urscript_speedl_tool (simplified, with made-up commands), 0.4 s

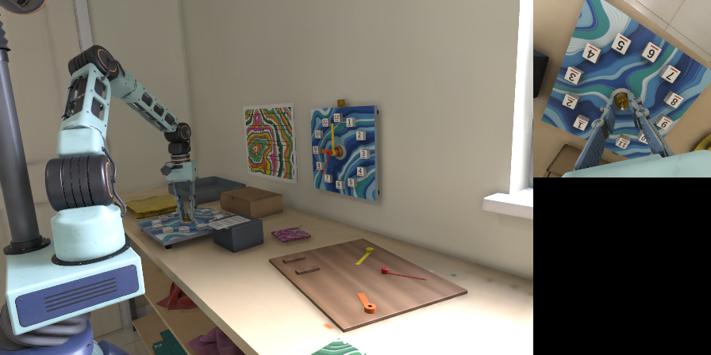R -300 342 1257, 1 100 0, -98 1 18, 26. Base. Camera 404, -1 18 98, 100 7 0

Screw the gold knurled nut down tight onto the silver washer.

speedl(in_tool([0.000, 0.000, 0.000, 0.00, 0.00, 0.00]), a=5)
rq_move(183)
set_base([0.000, 0.000, 0.000])
